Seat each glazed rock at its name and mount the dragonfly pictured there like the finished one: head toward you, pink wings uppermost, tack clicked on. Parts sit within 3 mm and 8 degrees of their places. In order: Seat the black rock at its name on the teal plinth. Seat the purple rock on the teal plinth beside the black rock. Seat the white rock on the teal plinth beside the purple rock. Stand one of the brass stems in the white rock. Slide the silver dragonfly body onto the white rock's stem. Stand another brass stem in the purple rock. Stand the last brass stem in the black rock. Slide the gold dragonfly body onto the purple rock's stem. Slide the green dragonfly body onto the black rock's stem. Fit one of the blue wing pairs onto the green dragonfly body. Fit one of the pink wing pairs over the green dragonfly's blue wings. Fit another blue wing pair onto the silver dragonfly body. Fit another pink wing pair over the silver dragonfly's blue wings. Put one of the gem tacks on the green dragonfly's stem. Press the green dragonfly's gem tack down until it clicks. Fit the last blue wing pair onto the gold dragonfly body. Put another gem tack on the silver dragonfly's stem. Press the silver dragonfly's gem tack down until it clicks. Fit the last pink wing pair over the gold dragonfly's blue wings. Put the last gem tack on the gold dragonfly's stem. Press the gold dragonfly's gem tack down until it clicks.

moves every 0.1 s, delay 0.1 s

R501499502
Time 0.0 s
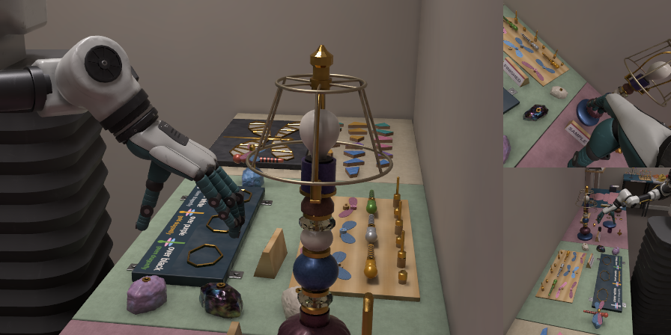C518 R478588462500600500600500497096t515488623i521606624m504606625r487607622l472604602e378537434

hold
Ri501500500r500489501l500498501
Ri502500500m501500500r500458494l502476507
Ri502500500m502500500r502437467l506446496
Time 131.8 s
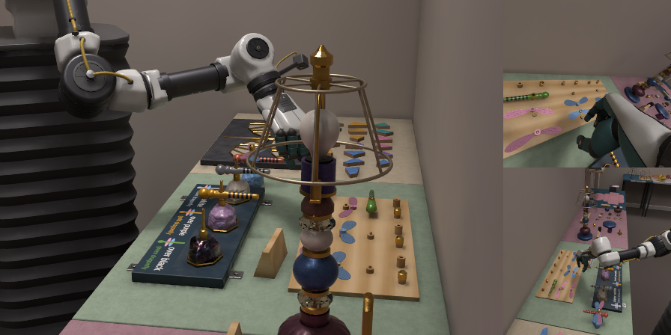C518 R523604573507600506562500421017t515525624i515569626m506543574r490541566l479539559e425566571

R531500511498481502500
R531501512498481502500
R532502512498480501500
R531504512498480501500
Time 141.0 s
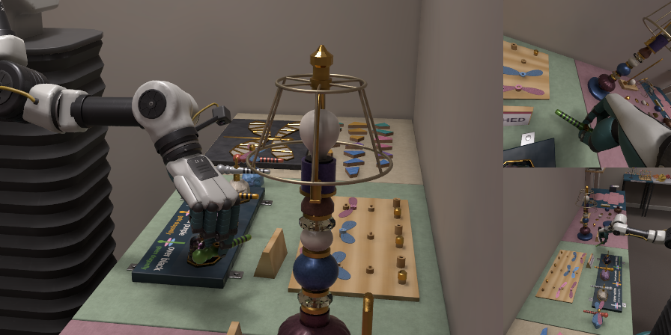C518 R484610496500600500563500422001t515535624i516557626m506545563r490542556l478541551e397566553

R494487522500518500500
R494488522500519500500
R494488522500519501500t503514496m500501499r500501500l500501500
R494488523500518501500
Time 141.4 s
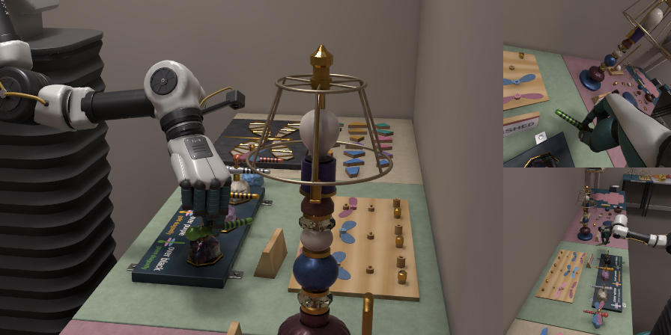C518 R482606504501600500543500410001t515535624i516557626m506545563r490542556l478541551e398568559

R495489523500518501500
R495490522500518500500
R495490522500518500500
R494491522500519500500
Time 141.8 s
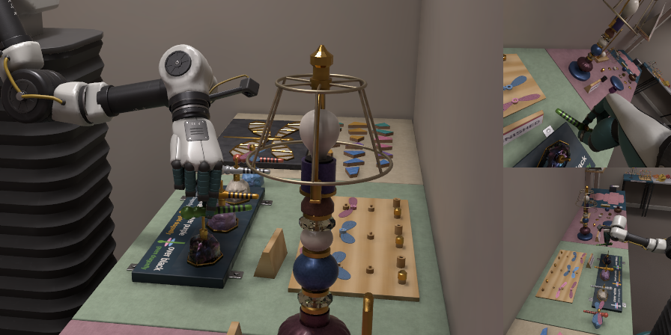C518 R481602513500600500519500402002t516534625i516557626m506546563r490543556l478542551e402569567

R494492522500518501500
R495494519500516501500
R496496516500513500500
R496499512500509500500
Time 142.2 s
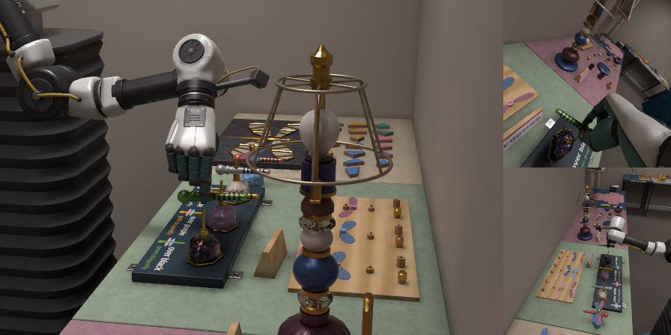C518 R478599522500600500491500400002t516534625i516557626m506546563r490543556l478542551e407569575

R497501509500506500500
hold
hold
hold
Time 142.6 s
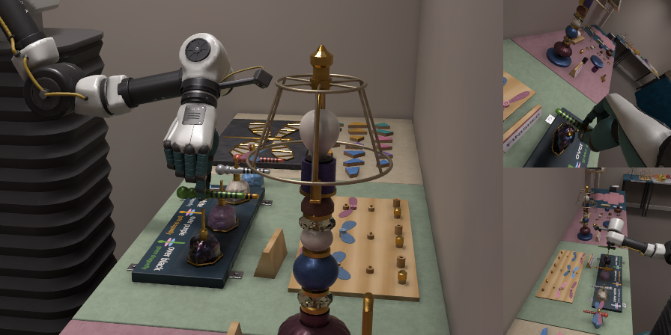C518 R478600524500600500484500401002t516534625i516557626m506546563r490543556l478542551e408569577

hold
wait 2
R499504501499500501500
R499510501499499501500
R499510501t501515495
